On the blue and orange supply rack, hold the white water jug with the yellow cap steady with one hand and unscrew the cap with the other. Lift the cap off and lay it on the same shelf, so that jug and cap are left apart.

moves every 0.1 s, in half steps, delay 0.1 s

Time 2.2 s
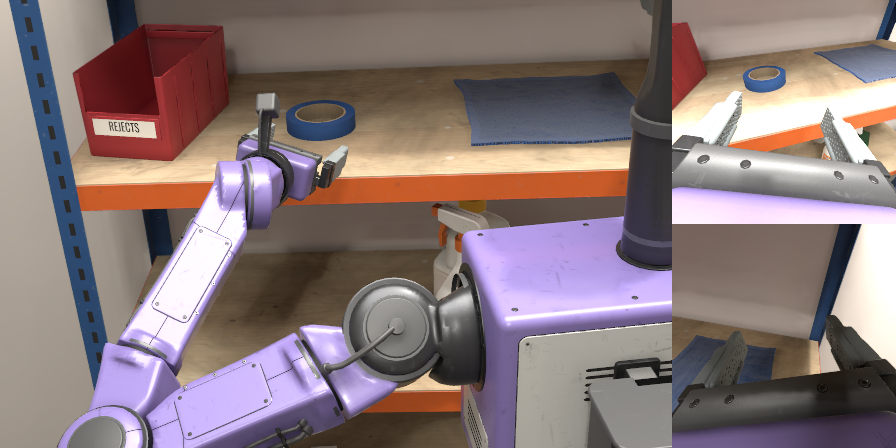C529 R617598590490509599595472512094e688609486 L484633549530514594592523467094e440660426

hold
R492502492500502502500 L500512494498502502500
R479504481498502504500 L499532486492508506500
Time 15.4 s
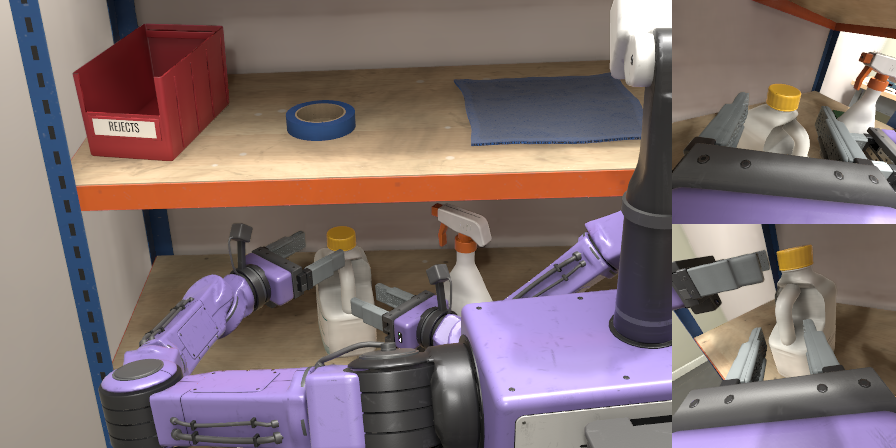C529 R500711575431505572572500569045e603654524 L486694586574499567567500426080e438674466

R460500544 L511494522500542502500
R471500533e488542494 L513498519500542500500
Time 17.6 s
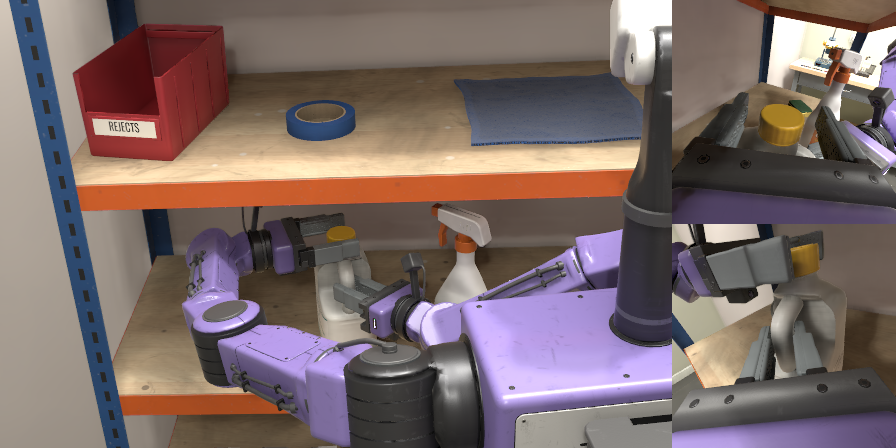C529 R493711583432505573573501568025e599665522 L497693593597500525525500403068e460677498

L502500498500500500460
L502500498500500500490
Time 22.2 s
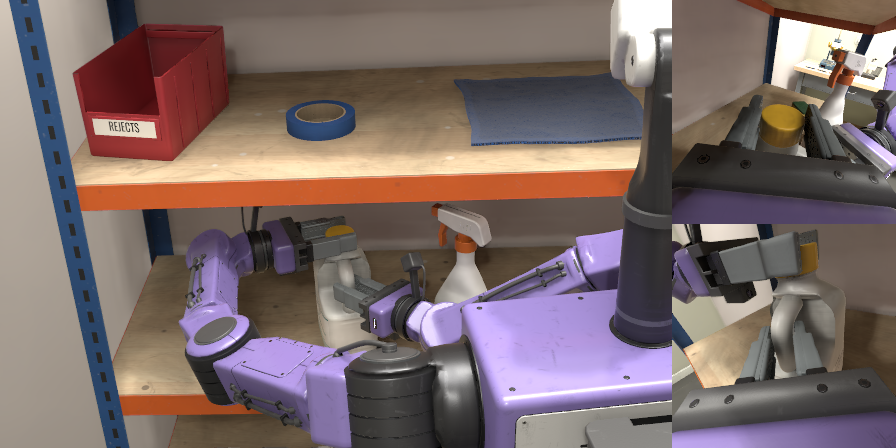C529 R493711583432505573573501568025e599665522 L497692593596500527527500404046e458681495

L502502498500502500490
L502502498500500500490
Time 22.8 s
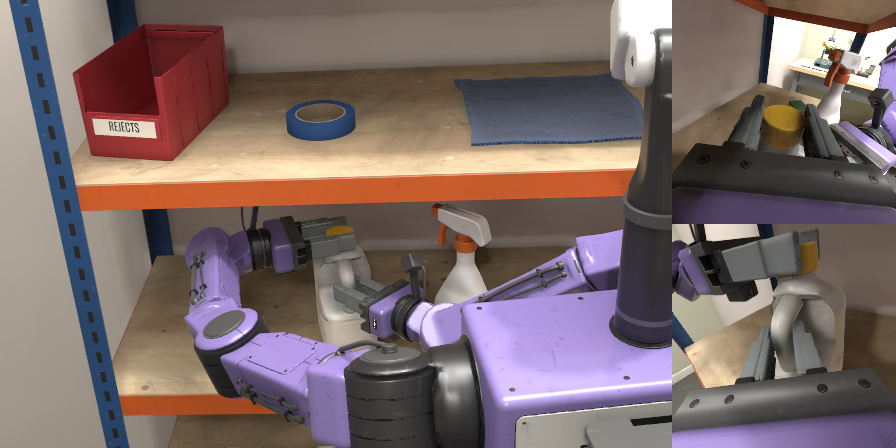C529 R493711583432505573573501568025e599665522 L497692593597500525525500403046e461681498

hold
L500502502500486500500
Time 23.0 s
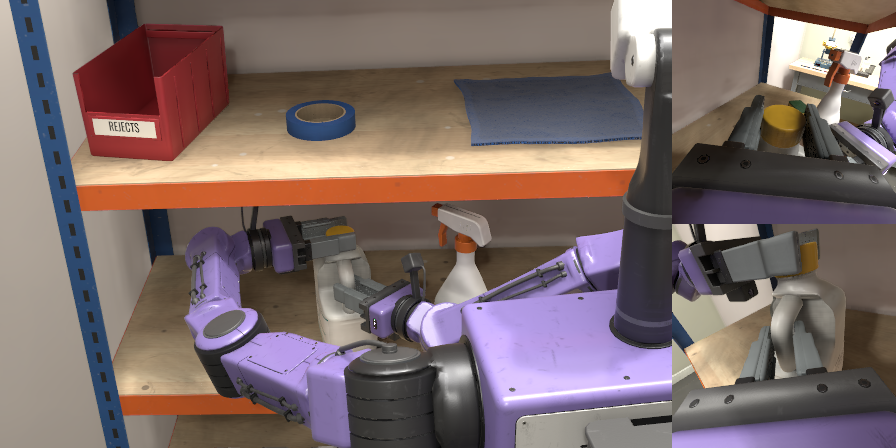C529 R493711583432505573573501568025e599665522 L497692593597500525525500403046e461681498

L500502504500472500500
L498500506500450498500
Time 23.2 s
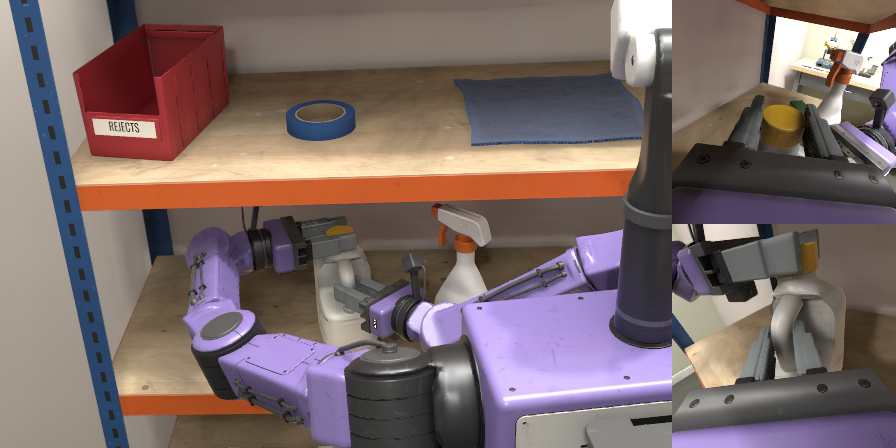C529 R493711583432505573573501568025e600665522 L497692594596500528528500404046e460681497

L496500506500434498500
L496500506502422500500
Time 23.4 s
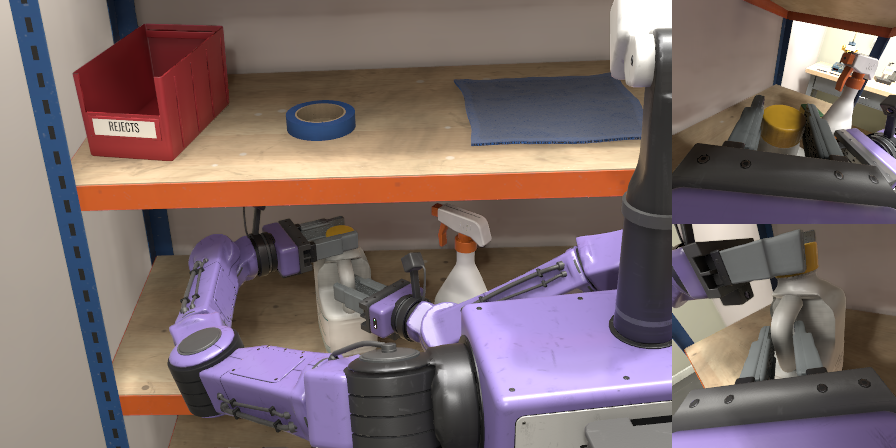C529 R493711583432505573573501568025e600665522 L496692594591500542542500409046e454682490

L494500506502418500500e444506396
L494500506502418500500
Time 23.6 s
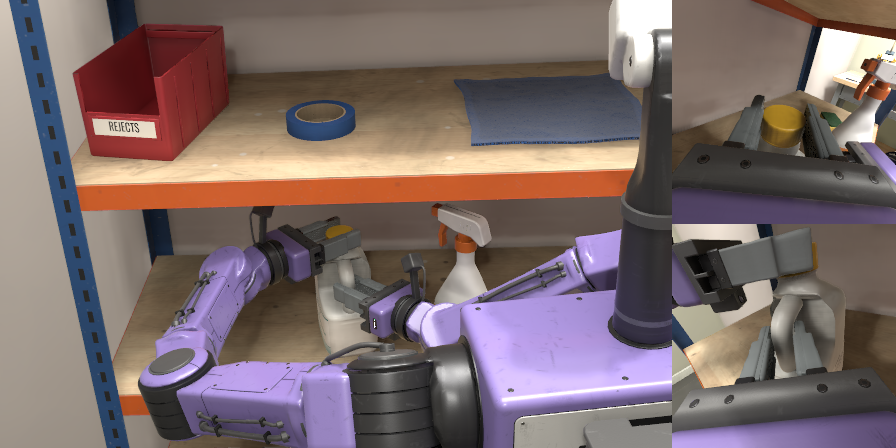C529 R493711583432505573573501568025e600665522 L496692595578500562562500422046e447681480

L494500506502420500500
L494500504500420500500
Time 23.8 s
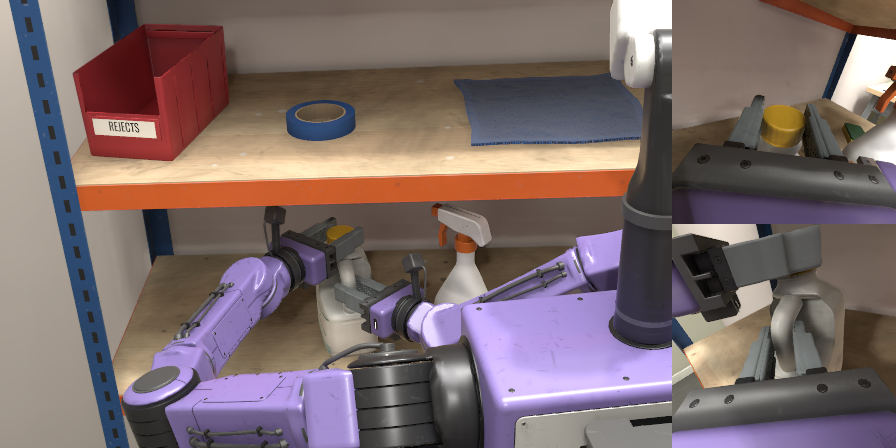C529 R493711583432505573573501568025e600665522 L495692596561500579579500439046e443682473

L492502502500422502500e539610468
L490502500500428500500e549602484
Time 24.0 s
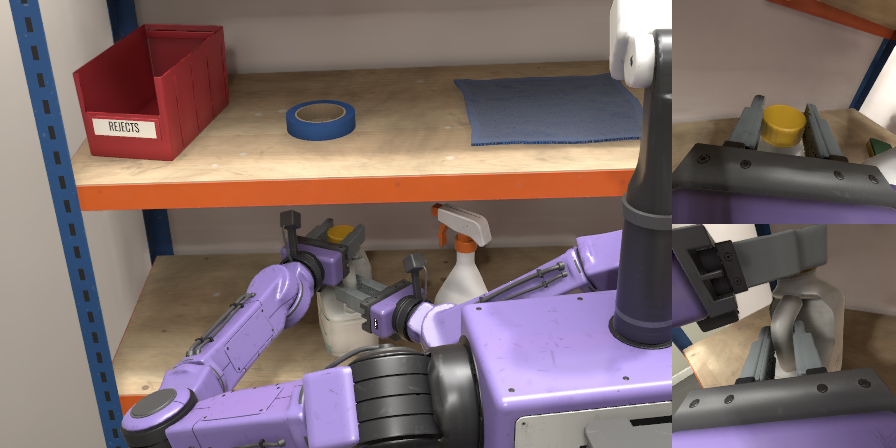C529 R494711583433505574574501567025e600665522 L495692596541500591591500459046e443687468

L488502498502438498500e544572502
L490500496502450500500e530538511
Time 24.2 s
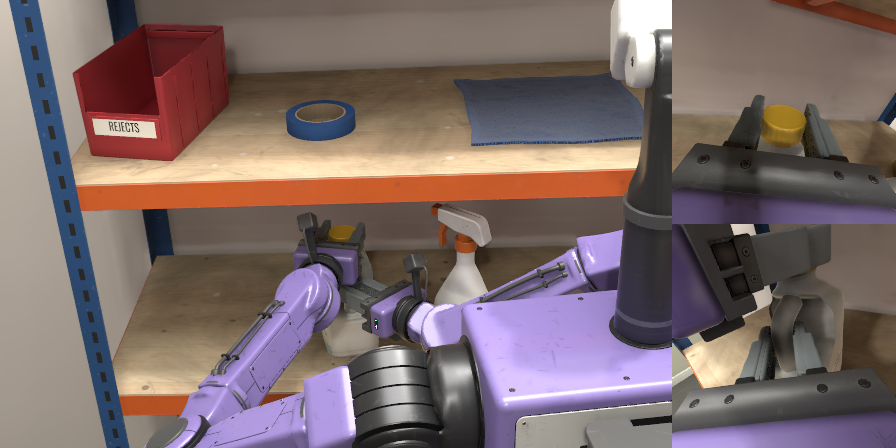C529 R494711583433505574574502567025e600665522 L494692597521500598598500479046e447697467

L492500496502464500518e517518515
L496500496502478500500e510508510
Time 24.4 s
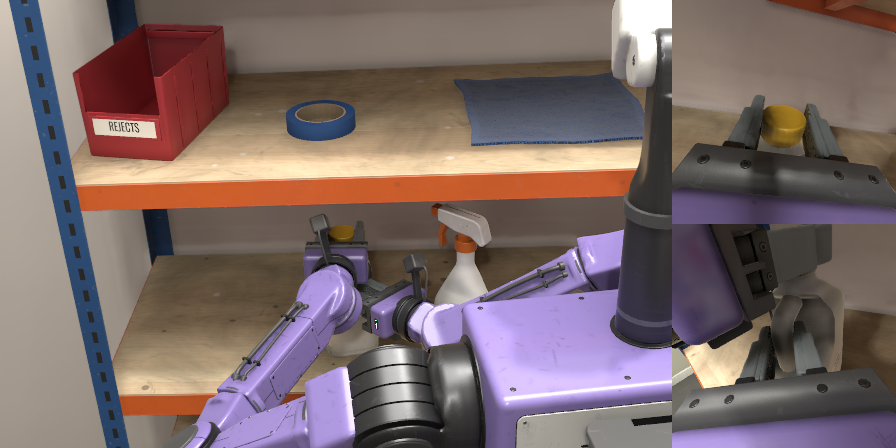C529 R494711583433505574574501568025e600665522 L493692597507500600600500493046e450700468

hold
L498498498
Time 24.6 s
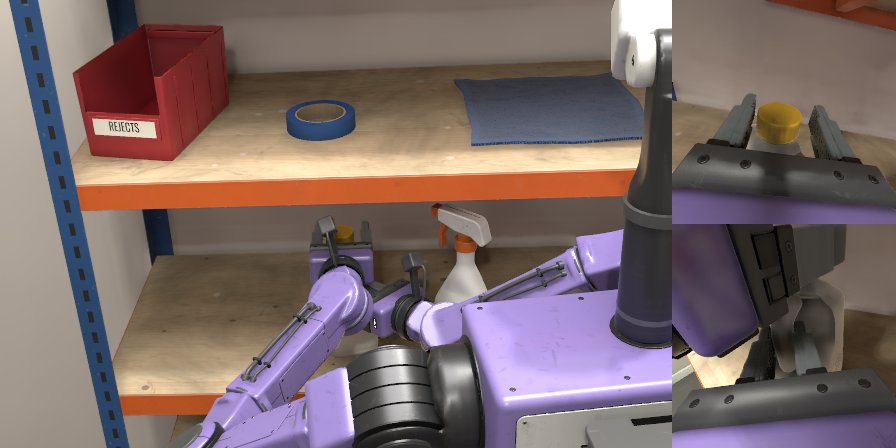C529 R493711583432506573573501568025e599665522 L493692596501500600600500499064e451701469

L500500498500502500500
L502500500500516500500e478472493
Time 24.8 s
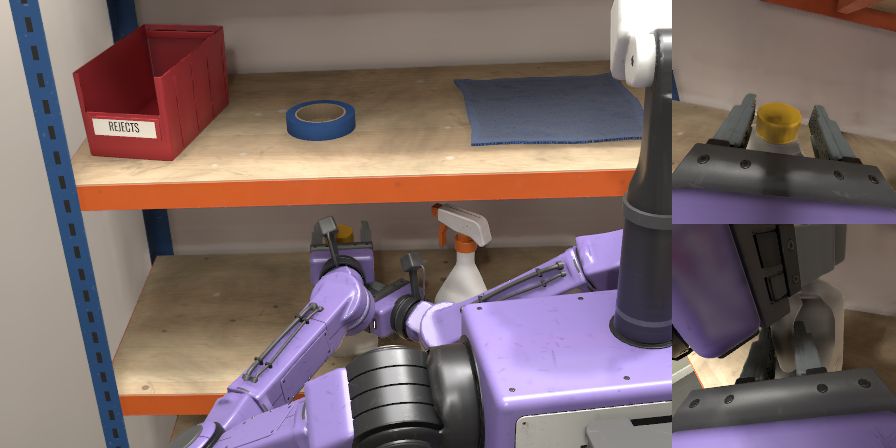C529 R493711583432506573573500568025e599665522 L493692596500499600600500500064e451701469

L504500500500534500500e462448488
L506500500500560500500
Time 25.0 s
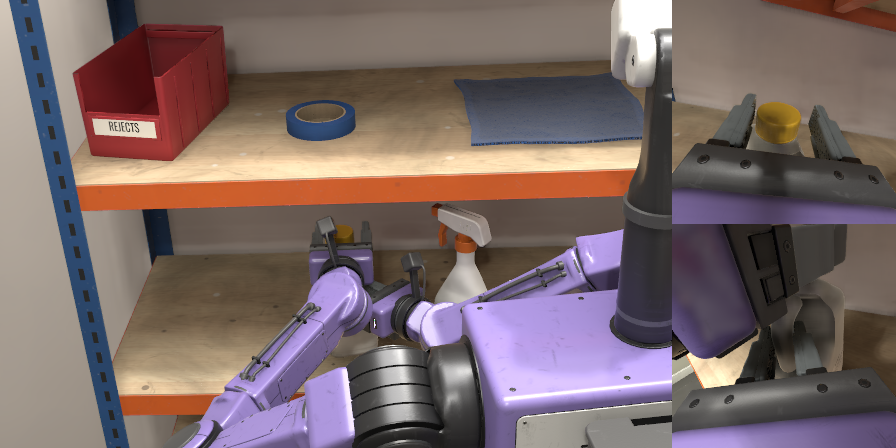C529 R493711583432505573573501568025e599665522 L494692596505499600600500495064e450700469

L508500498500580500500
L510500494500594500500
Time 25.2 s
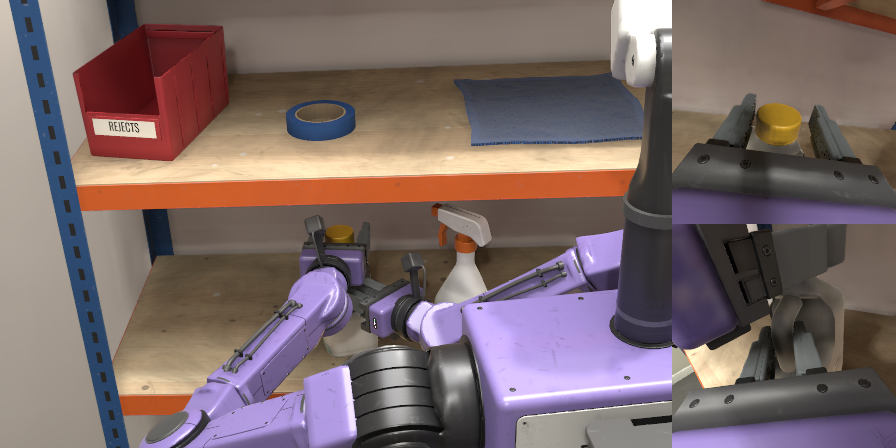C529 R493711583432505573573501568025e599665522 L494692596522499598598500478064e447695467

L510500490500600500500e490444540
L508500488500600500500e509452570
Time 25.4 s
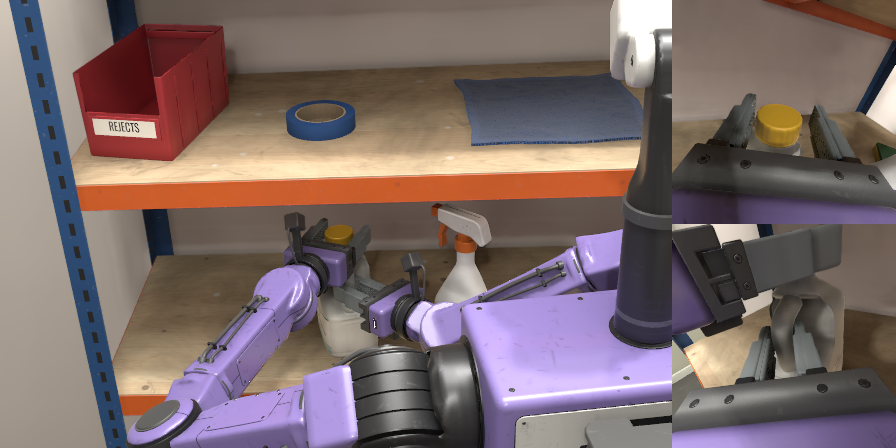C529 R493711583432505573573500568025e599665522 L495692596548499588588500452064e444690467

L507498486500598500500e530456599
L505496486500590502500e551468614
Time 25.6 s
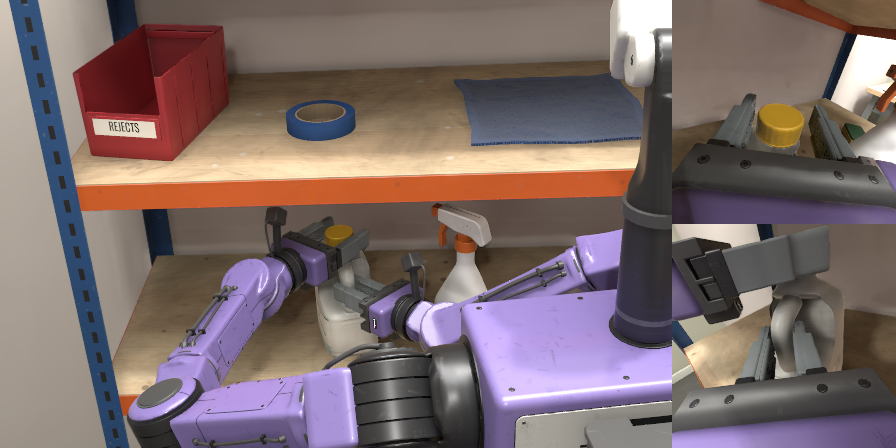C529 R493711583432506573573501568025e599665522 L496693595571499571571500429064e444686472

L504496488500578502500
L504498490500562502500
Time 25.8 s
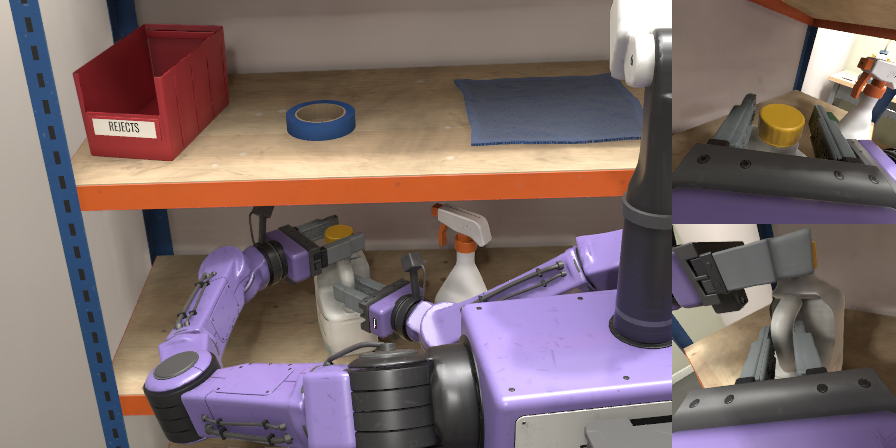C529 R493711583432506573573501568025e600665522 L496692594587499550550500413064e448683481

L504500492500546502460
L504500494500528502460
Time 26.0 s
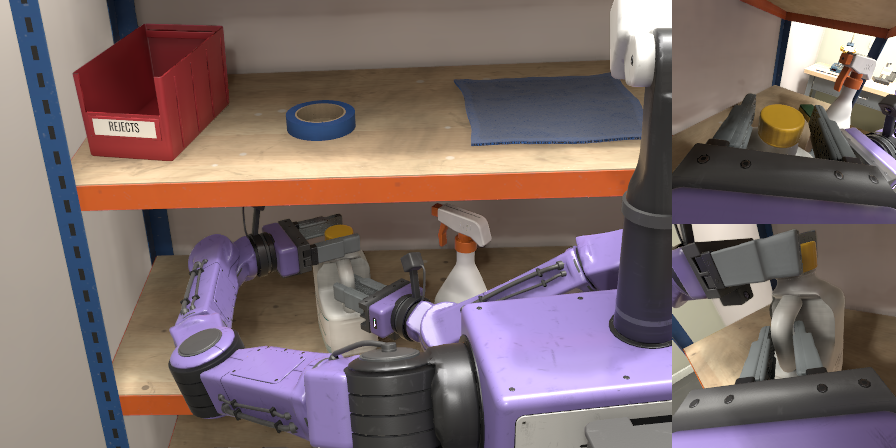C529 R493711583432505573573501568025e599665522 L497692594594499534534500406064e454682490

L502500496500514500460
L502500498500506500490
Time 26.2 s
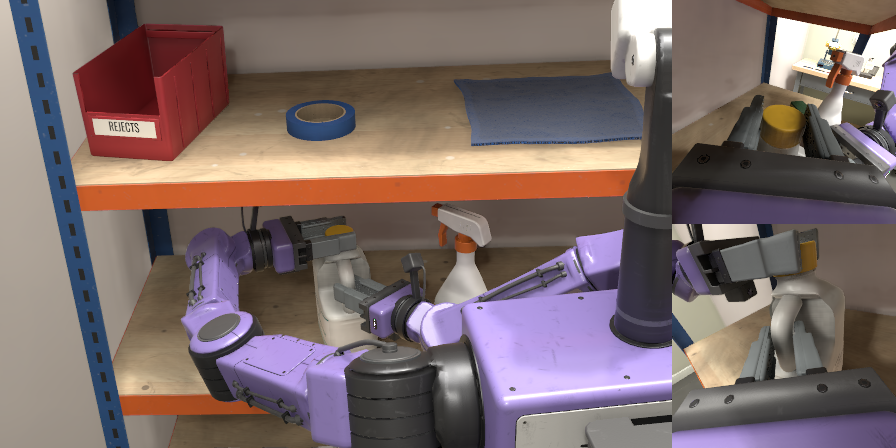C529 R493711583432505573573501568025e599665522 L497692593596500526526500404047e459681497

L502500498500502500490
L502500500500500500490
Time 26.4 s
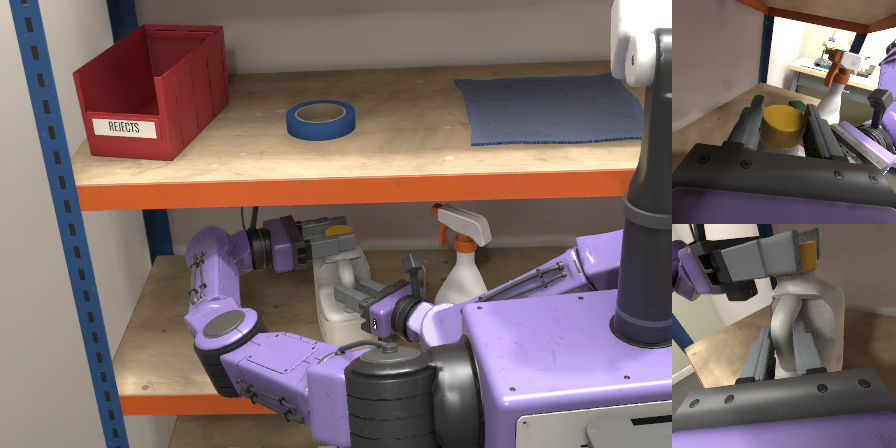C529 R493711583432505573573501568025e599665522 L497692593597500525525500403047e461681498

hold
hold
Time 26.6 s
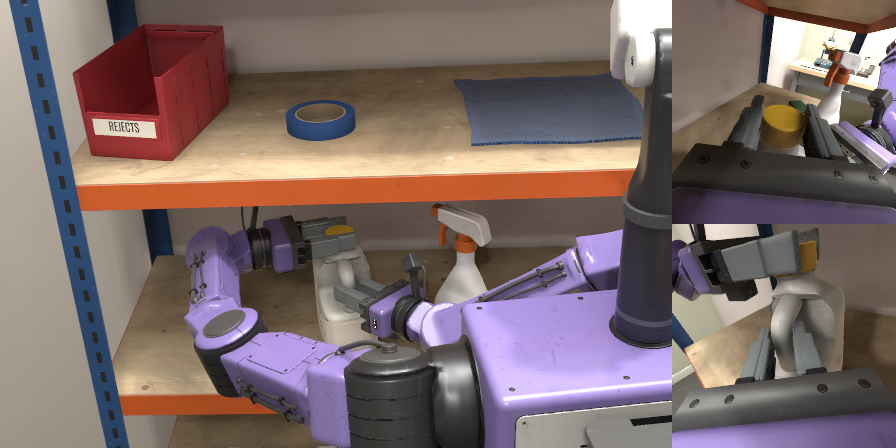C529 R493711583432505573573501568025e600665522 L497692593597500525525500403047e461680498

L502500498
hold
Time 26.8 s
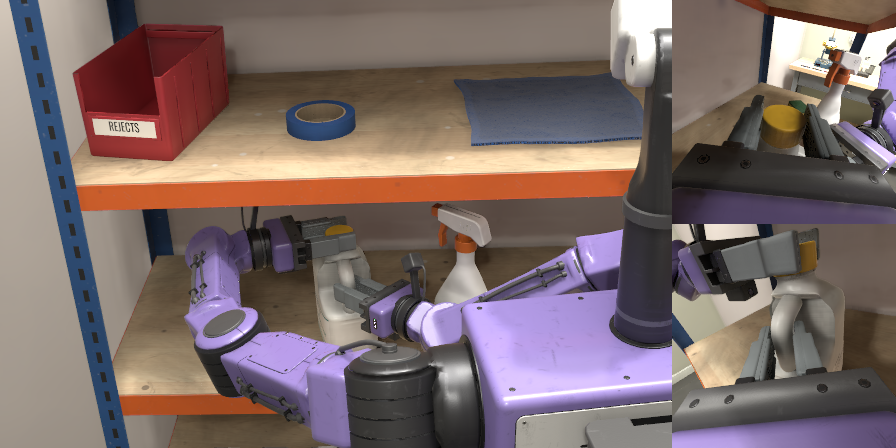C529 R493711583432505573573501568025e600665522 L497692593597500525525500403047e461680498

hold
hold
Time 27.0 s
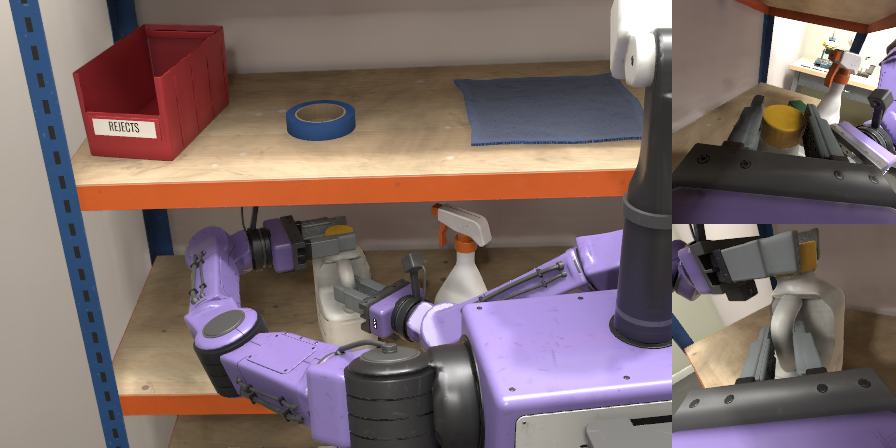C529 R493711583432505573573501568025e600665522 L497692593597500525525500403047e461680498

L502500502500486500500
L500500504500472500500
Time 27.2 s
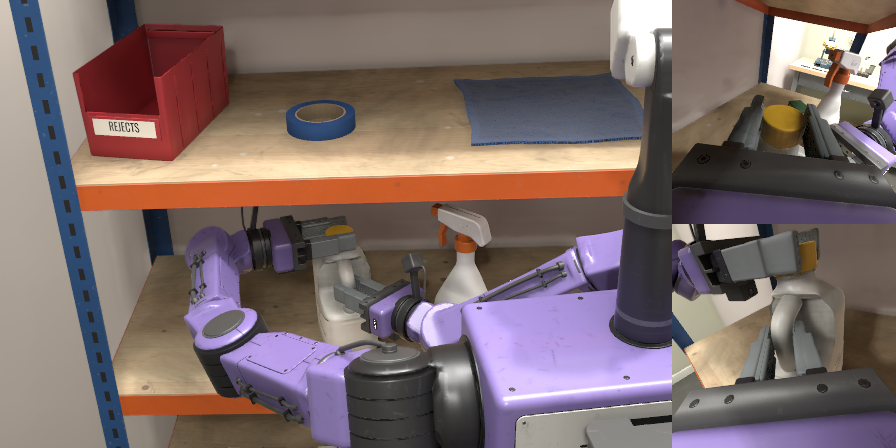C529 R493711583432505573573501568025e600665522 L497692593597500525525500403047e461680498

L498500506500450498500
L496498506502434498500
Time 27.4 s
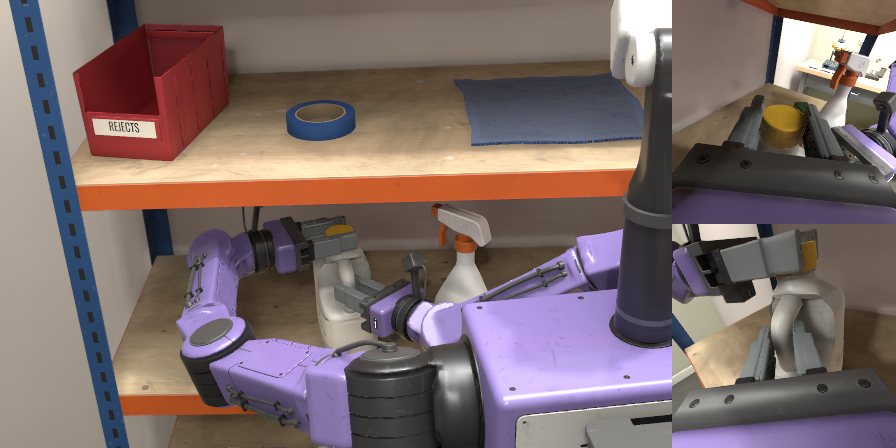C529 R493711583432505573573501568025e600665522 L497692594594500534534500406047e457681494

L496498506502422500500
L496498506502418500500e444506396
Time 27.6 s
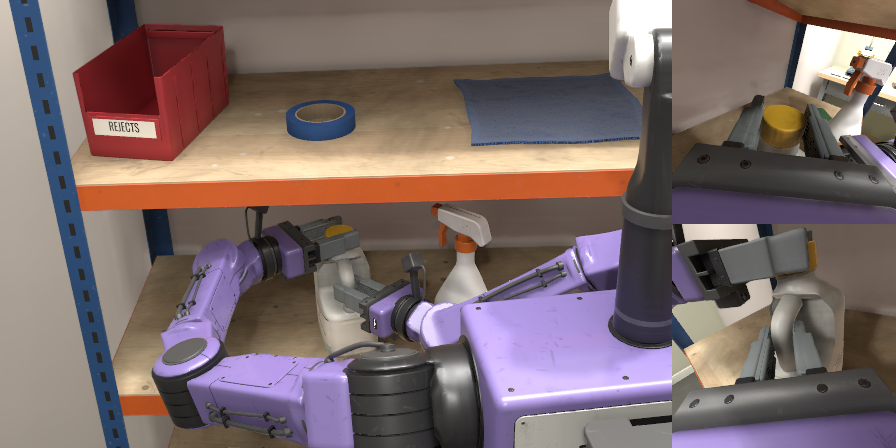C529 R493711583432505573573501568025e600665522 L496692595585499552552499415047e450681485

R498500500 L494498506502418500500
L494500504502420500500
